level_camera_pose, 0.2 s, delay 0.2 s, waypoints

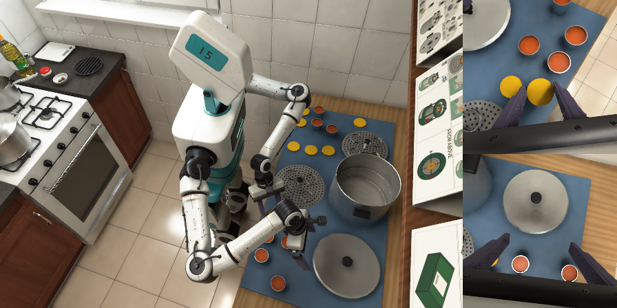R 180 1105 375, 33 94 -9, -27 0 -96, 128. L 68 1202 542, 15 91 -39, -93 0 -36, 58. Base. Camera 1273, -7 81 58, 100 8 0
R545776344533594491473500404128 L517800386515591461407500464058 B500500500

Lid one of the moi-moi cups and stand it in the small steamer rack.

L517802387518587454407500464048
